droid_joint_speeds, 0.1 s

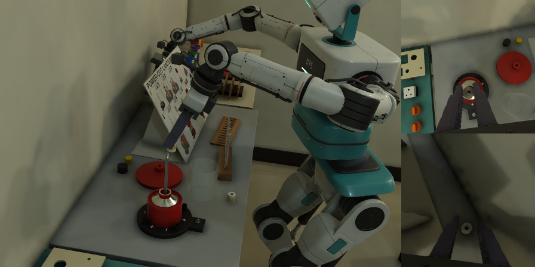R joints 100 63 -124 62 -46 49 -57, 595 -472 52, 42 32 -85, 60 -80 0, 36. L joints 117 50 -103 88 -81 75 18, 588 264 256, 38 -14 -91, -34 -94 0, 20. Torso joints 289. Base. Camera 700 1246 819, -16 -86 -48, -99 15 7

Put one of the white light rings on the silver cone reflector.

[-0.02, -0.01, 0.01, -0.02, 0.01, 0.00, -0.01, 0.72, -0.08, -0.07, -0.01, -0.11, -0.02, -0.07, -0.05, 1.00, 0.000, 0.000, 0.000, 0.00]
